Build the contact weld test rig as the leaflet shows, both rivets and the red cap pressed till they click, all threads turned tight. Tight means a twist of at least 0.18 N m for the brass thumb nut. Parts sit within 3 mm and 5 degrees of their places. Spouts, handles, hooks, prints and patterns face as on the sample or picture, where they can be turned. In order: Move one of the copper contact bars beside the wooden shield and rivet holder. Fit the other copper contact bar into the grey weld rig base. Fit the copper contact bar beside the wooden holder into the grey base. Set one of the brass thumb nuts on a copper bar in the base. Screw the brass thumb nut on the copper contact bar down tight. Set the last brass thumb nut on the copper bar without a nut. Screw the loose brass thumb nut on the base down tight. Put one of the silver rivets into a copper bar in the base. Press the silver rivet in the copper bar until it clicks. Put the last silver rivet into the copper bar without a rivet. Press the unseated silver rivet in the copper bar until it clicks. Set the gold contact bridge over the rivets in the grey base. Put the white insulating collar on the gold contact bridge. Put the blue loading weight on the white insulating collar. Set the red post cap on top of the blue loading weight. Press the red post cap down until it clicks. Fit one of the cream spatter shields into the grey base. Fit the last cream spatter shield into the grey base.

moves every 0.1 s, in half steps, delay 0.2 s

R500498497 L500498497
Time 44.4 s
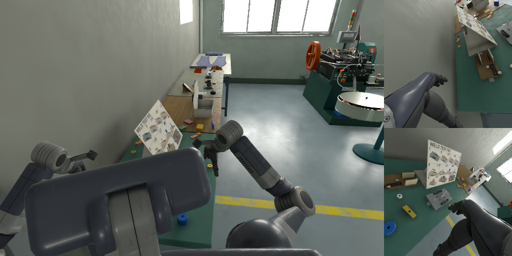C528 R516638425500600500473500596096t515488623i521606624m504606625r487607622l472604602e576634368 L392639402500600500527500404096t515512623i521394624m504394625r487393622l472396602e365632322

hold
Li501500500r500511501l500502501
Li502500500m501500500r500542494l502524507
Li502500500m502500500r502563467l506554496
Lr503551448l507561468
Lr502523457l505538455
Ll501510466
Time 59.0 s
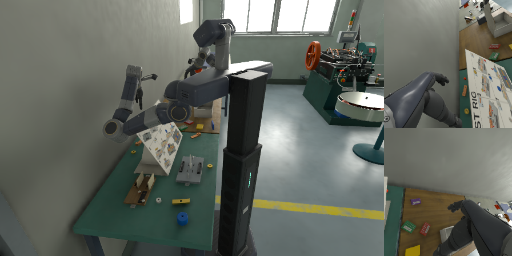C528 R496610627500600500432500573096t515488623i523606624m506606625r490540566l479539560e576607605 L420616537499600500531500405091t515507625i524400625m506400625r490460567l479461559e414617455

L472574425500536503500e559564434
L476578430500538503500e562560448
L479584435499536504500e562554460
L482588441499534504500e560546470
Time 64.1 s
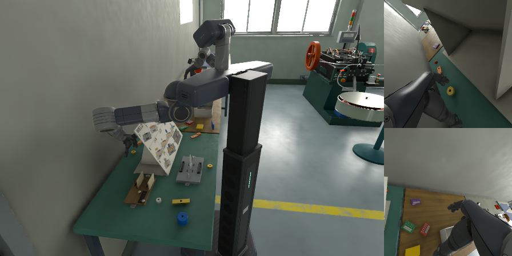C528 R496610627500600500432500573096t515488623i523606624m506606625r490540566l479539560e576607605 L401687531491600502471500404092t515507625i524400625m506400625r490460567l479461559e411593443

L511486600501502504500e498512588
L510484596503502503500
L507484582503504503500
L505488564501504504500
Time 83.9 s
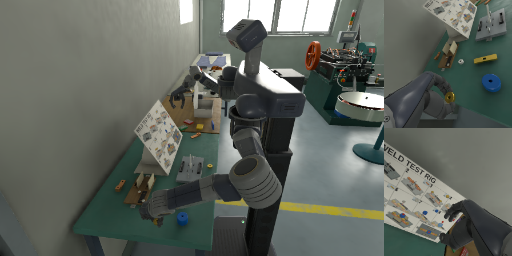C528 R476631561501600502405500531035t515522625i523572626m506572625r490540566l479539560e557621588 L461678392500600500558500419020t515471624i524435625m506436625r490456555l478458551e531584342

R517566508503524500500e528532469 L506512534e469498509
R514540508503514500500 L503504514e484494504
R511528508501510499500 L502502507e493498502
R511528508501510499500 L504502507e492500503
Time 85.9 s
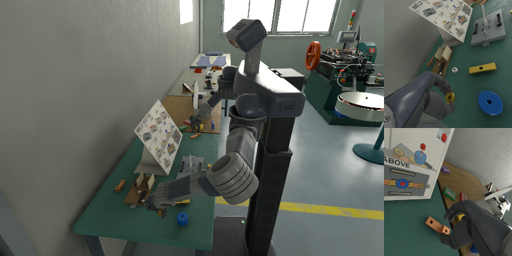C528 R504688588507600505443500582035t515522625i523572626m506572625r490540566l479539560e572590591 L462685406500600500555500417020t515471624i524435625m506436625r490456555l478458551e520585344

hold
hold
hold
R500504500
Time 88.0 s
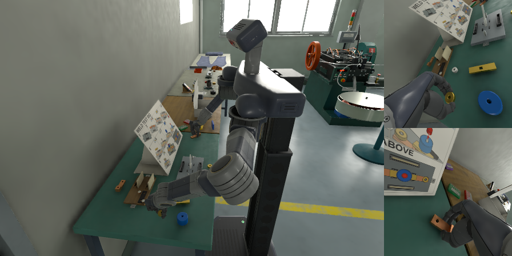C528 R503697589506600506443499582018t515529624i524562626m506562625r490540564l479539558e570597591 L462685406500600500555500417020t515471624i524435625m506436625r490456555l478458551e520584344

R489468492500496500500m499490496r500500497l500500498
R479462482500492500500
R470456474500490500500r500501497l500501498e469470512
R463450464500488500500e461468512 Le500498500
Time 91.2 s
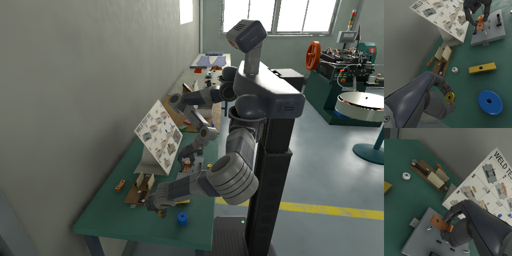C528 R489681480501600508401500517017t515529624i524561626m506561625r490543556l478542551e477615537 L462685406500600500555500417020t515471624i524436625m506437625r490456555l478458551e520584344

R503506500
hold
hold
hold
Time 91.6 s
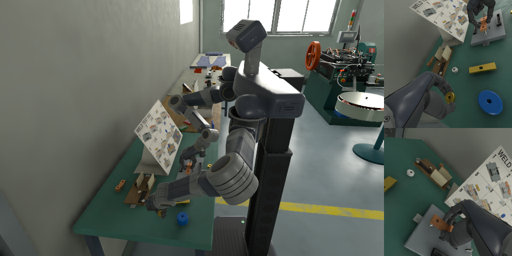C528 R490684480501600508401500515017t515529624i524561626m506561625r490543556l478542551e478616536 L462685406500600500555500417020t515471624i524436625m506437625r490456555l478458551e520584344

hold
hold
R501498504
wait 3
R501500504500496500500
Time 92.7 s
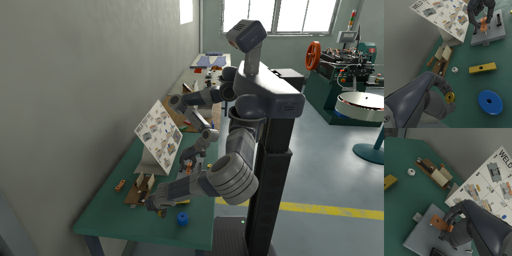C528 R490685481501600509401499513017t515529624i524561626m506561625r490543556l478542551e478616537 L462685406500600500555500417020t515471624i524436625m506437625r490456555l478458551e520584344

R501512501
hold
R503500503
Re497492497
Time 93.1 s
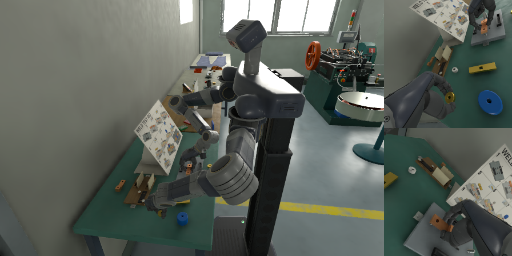C528 R490687481501600509401499513017t515529624i524561626m506561625r490543556l478542551e478617537 L462685406500600500555500417020t515471624i524436625m506437625r490456555l478458551e520584344

hold
hold
R501508501
R501514501
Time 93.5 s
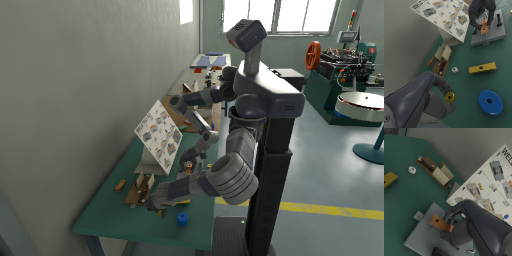C528 R491687481501600509401499513017t516529624i524561626m506561625r490543556l478542551e478616536 L462685406500600500555500417020t515471624i524436625m506437625r490456555l478458551e520584344

R503518503
R503518503
R501516501
R501510501t501521493m499490495
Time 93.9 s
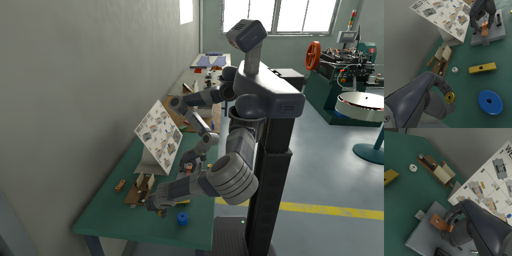C528 R491691481501600509401499513017t516529624i524561626m506561625r490543556l478542551e478617536 L462685406500600500555500417020t515471624i524436625m506437625r490456555l478458551e520584344

hold
hold
R501502504t500516495i499491497m500493497
Rt500506499i500497499m500498499
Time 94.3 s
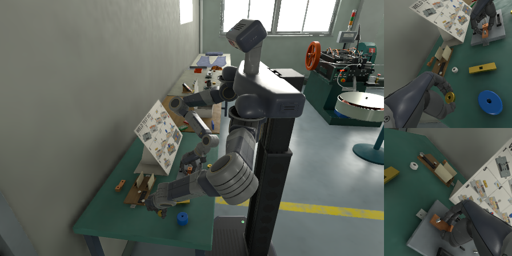C528 R491693481501600509401499513017t516528624i524561626m506560625r490543556l478542551e479619536 L462685406500600500555500417020t515471624i524436625m506437625r490456555l478458551e520584344

R503500503t500499500i500501500m500501500
Rt500498500i500503500m500502500
Rt500497500i499504500m500503500
Rt500497500i500505500m500504500
Rt500495500i500510500m500509501r500498504l501498502
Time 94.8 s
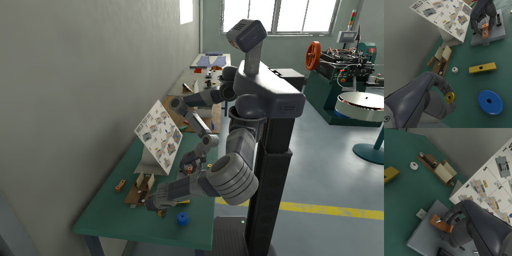C528 R491693481501600509401499513021t516526625i524562626m506562625r490543556l478542551e479619536 L462685406500600500555500417020t515471624i524436625m506437625r490456555l478458551e520584344

R501500501t500498500i500510500r500499504l501498505 L501498501
Ri500508499m500504500r500498507l500499504
Rl500499503
Ri500501500r500500503l500500502
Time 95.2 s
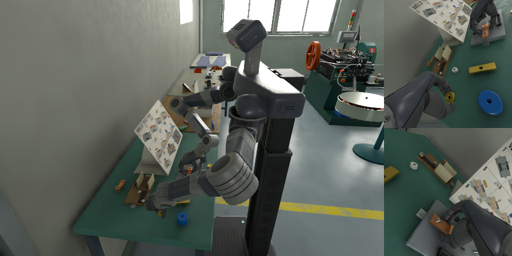C528 R491693481501600509401499513034t515522625i524571626m506570626r490541559l479540553e479619536 L462685406500600500555500417020t515471624i524436625m506437625r490456555l478458551e520584345

Ri500497501r500500502
R501498501r500500502l501500502
R501494501i500496500r500500502
R501492501l501500502
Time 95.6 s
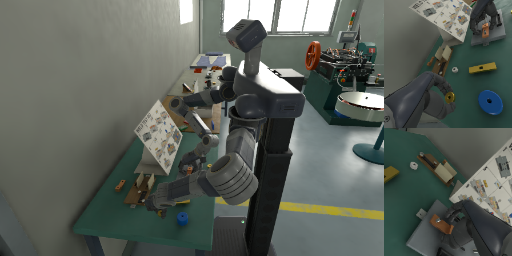C528 R491693481501600509401499513035t515522625i524574625m506571625r490541564l478539557e479619536 L462685406500600500555500417020t515471624i524436625m506437625r490456555l478458551e520584344

R503482503
R500470500i500501500m500501500l500500501e493484504
R483458489e489472500
R463450478497500500500e490466502
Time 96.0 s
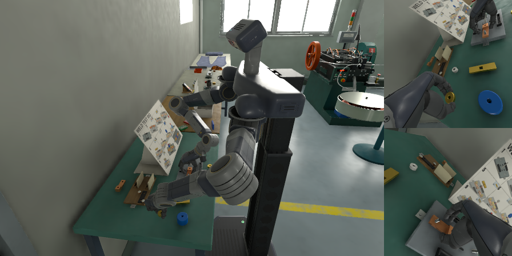C528 R491691481501600509401499513033t515522625i524570625m506571625r490541566l479539559e478618536 L462685406500600500555500417020t515471624i524436625m506437625r490456555l478458551e520584344

R439452465497498500500e489462506
R422460457497496500500e489460500
R410466454497496500500e490464499
R405470457496496501500e493470499
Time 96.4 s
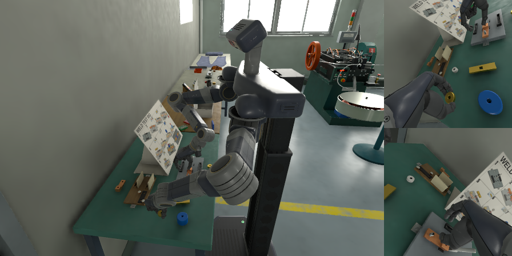C528 R482681476501600508401500512034t515522625i524571626m506572625r490541566l478539559e476611537 L462685406500600500555500417020t515471624i524436625m506437625r490456555l478458551e520584344

R403478462496496501500e493472496
R402482463496494501500
R399488469
R398494473496496501500e496490484
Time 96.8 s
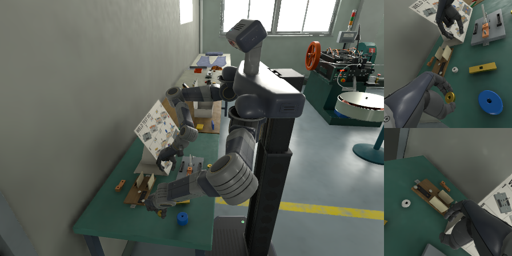C528 R462675466501600506400500509034t515522625i524571626m506572625r490541566l478539559e474604536 L462685406500600500555500417020t515471624i524436625m506437625r490456555l478458551e520584344

R395500479496496501500e496492482
R395504484e497502477
R395512493496500501500e498510476
R395520499e498512470
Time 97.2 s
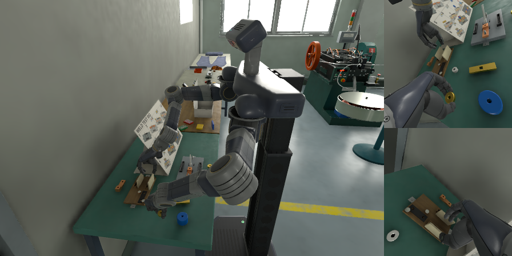C528 R438673460501600504400500506034t515522625i524571626m506572625r490541566l478539559e473602532 L462685406500600500555500417020t515471624i524436625m506437625r490456555l478458551e520584344

R400528508496504501500
R407534515497506503500
R425540519497508503500
R445542519499508501500
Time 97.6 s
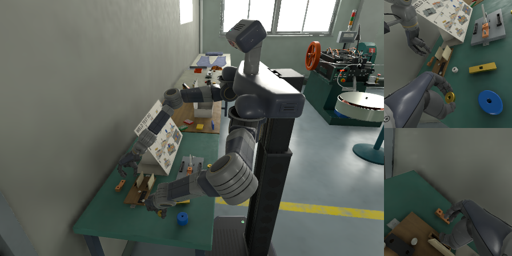C528 R415677458501600501400501507034t515522625i524571626m506572625r490541566l478539559e473604526 L462685406500600500555500417020t515471624i524436625m506437625r490456555l478458551e520584344

R468538516499506501500
R486530511499504501500
R497520509
R501510504
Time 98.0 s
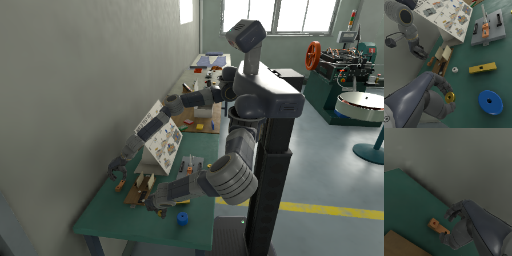C528 R402686461501600500401501512034t515522625i524571626m506572625r490541566l478539559e474610519 L462685406500600500555500417020t515471624i524436625m506437625r490456555l478458551e520584344

R504504501
R504500501
Re497494492
hold
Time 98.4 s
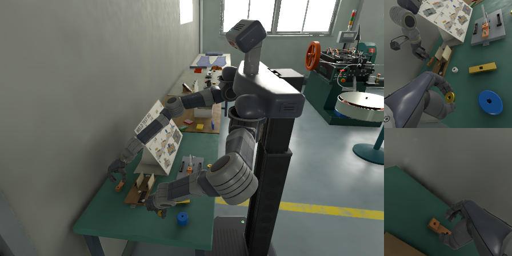C528 R401689462500600500401500513034t515522625i524571626m506572625r490541566l478539559e475612518 L462685406500600500555500417020t515471624i524436625m506437625r490456555l478458551e520584344

hold
R503504503500502500500
R503510503
R504516501
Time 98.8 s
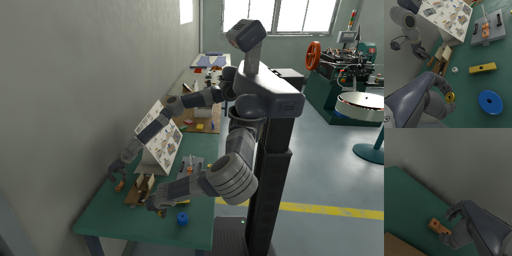C528 R401689462500600500401500513034t515522625i524571626m506572625r490541566l478539559e474611518 L462685406500600500555500417020t515471624i524436625m506437625r490456555l478458551e520584344

R504522501
R503526503
R501524504t500505500i500495500m500496500
R501518501t500506500m500495500
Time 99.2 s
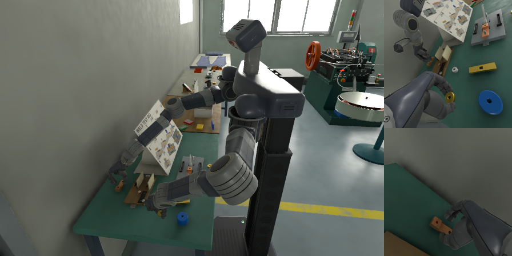C528 R401692462500600500401500514034t515522625i524571626m506572625r490541566l478539559e475613516 L462685406500600500555500417020t515471624i524436625m506437625r490456555l478458551e520584344

R504514501i500494500
R503508503t499505500i500494500m500495500
R503504503t500505500i500494500m500495500
Rt500505500i500494500m500495500
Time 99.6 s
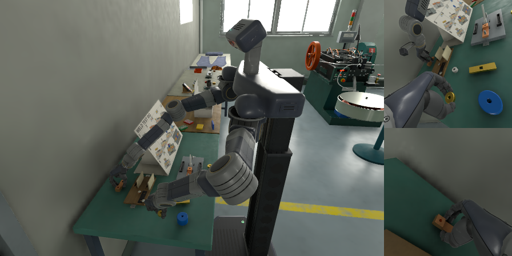C528 R401697462500600500401500514025t515527625i524566626m506567625r490541566l478539559e476616514 L462685406500600500555500417020t515471624i524436625m506437625r490456555l478458551e520584344

Rt500501499i500499499m500495500
Rt500510497i499495498m500497498
Rt501519494i498492497m500495497r500500497l501500498
Rt502526492i498489497m500492496
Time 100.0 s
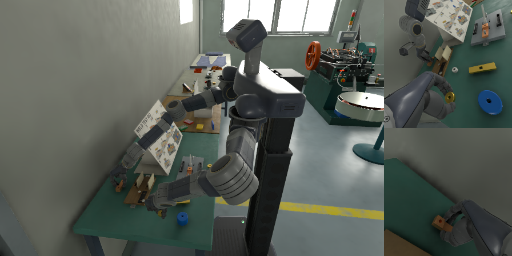C528 R401697462500600500401500514020t515527625i524562626m506563626r490541566l478539559e476616514 L462685406500600500555500417020t515471624i524436625m506437625r490456555l478458551e520584345

Rr500500497l501501497
R501502504t503523493r500500497
R501498504l501500498
R503490503r500500497l500500498 Lt502480494i497512496m500509496
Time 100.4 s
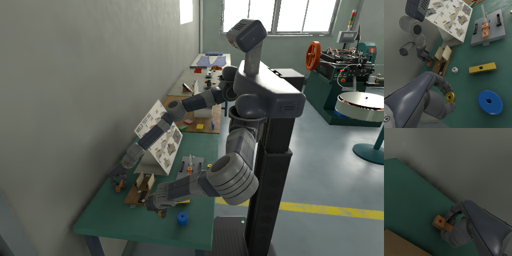C528 R401697462500600500401500514018t515529624i523562625m506562625r490541563l479539557e476616514 L462685406500600500555500417020t515471624i524436625m506437625r490456555l478458551e520584345

R506474503501502501500
R510460501500506503500i498488496r500501497l500500498
R521452498499510501500
R534446497499512499500r500501497l500501498e489468517
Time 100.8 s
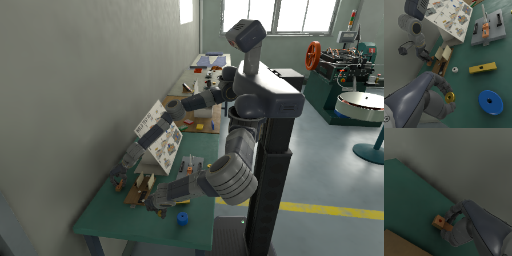C528 R401695462500600500401500514018t515530624i524562626m506563625r490540560l479540554e476615515 L462685406500600500555500417020t515472624i523436625m506437625r490456555l478458551e520584345

R545438497500516500500e489462517
R557436499500520500500e490466516
R566432501500522500500r500501499l500501499e493468518
R574430505501522499500e496470521
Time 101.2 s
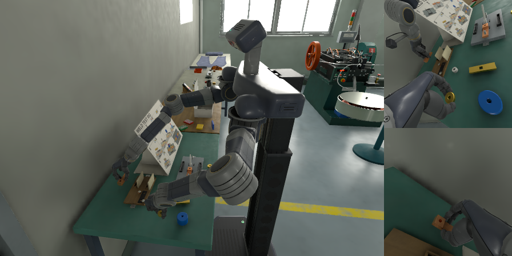C528 R408684461499600500403499523018t515530624i523562626m506563625r490542557l478541552e473608520 L462685406500600500555500417020t515472624i523436625m506437625r490456555l478458551e520584344

R582430510500520497500e496470521
R586432517499518499500e498468528
R588438524500514500500e499470530
R590444531501508499500e502476535
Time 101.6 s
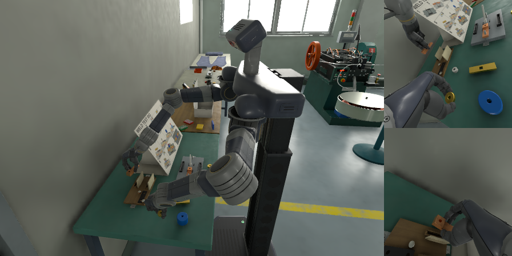C528 R423669462499600500408499539018t515530624i523562626m506563625r490542556l478542551e472601526 L462685406500600500555500417020t515472624i523436625m506437625r490456555l478458551e520584344

R590454540e505480544 Lt501480494m500508497
R590462548500498497500e509484554
R588474558500490497500e515488565
R586484567501484499500e522494575
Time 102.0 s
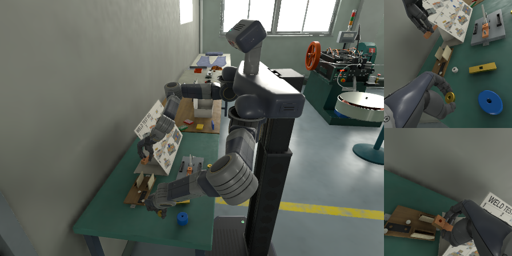C528 R442657469499600500411499545018t515530624i523562626m506563625r490542556l478542551e473595534 L462685406500600500555500417020t515472624i523436625m506437625r490456555l478458551e520584344

R582500574501478499500e531494583
R577512578499472499500e544490593
R573524580500470497500e555494601 Le500504500
R567530580501468499500e568492600 Le497500500
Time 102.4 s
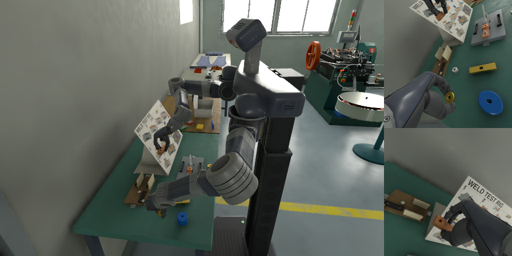C528 R460654482499600500406499534018t515530624i523562626m506563625r490542556l478542551e477593550 L462685406500600500555500417020t515472624i523436625m506437625r490456555l478458551e520584344

R565542574500470500500e576490594
R566550570500474500500e576492582
R569556556501484499500e563510559 Le499502501
R568558542e543534533
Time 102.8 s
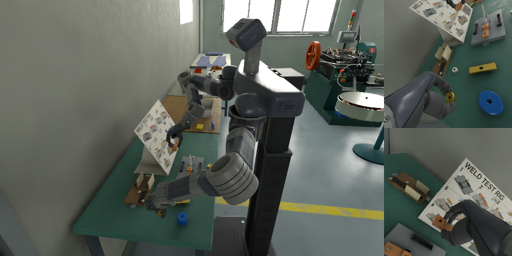C528 R475661499499600500401499512018t515530624i523562626m506563625r490542556l478542551e492591572 L462685406500600500555500417020t515472624i523436625m506437625r490456555l478458551e520584344

R564558518500506500500e513564504
R554552502500514500500e497582483
R538544492500514500500e491574475 Lt500480494i499511497
R523538491500512500500e493558476
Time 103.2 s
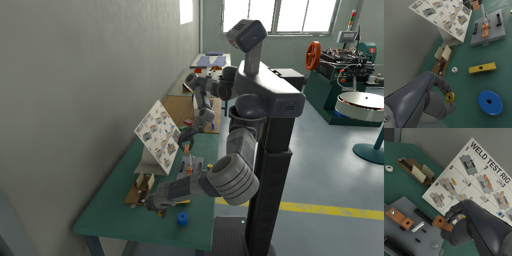C528 R489674508500600500400500507018t515530624i523562626m506563625r490542556l478542551e501599580 L462685406500600500555500417020t515472624i523436625m506437625r490456555l478458551e521585344

R513528496
R506520500
R501512501500502500500
R501506501
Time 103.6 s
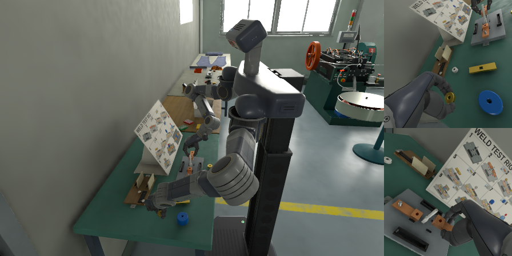C528 R495683507500600500401500515018t515530624i523562626m506563625r490542556l478542551e500612575 L462685406500600500555500417020t514472624i523436625m506436625r490456555l478458551e521585344

hold
hold
Lt503480493i498511496
hold
